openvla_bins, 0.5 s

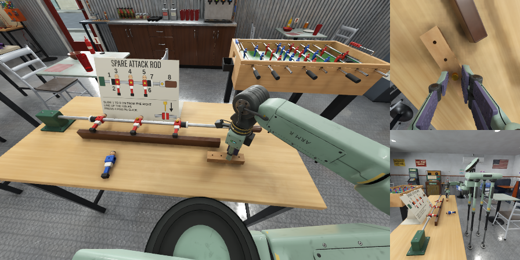R 143 93 516, 0 67 74, 57 -61 55, 25. Base. Camera 493, 0 -68 -74

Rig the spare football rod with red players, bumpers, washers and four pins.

128 128 128 128 128 128 0 128 128 128
